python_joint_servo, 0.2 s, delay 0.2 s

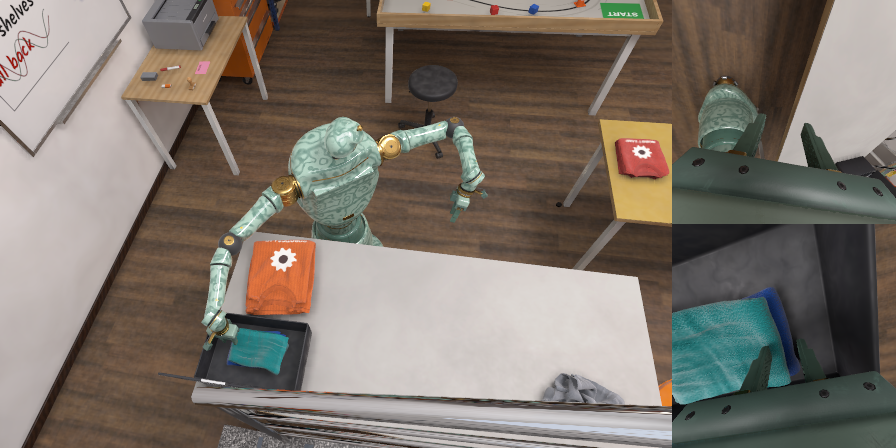R joints 102 71 -105 45 -105 88 -16, 481 -690 78, 10 -4 -99, -59 -80 -2, 36. L joints 61 88 -47 113 134 -90 101, 432 380 154, 15 -39 -91, 76 -55 35, 50. Torso joints 257. Base. Camera 1203 -386 1766, -51 16 -85, 42 90 -9
right.servo_j([1.779, 1.232, -1.834, 0.779, -1.833, 1.537, -0.282])
right.gripper.move(0.036)
left.servo_j([1.059, 1.536, -0.817, 1.970, 2.341, -1.578, 1.764])
left.gripper.move(0.050)
torso.move(0.257)
base.move(0.000, 0.000, 0.000)

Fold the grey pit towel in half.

right.servo_j([1.933, 1.258, -1.860, 0.872, -1.987, 1.685, -0.263])
right.gripper.move(0.050)
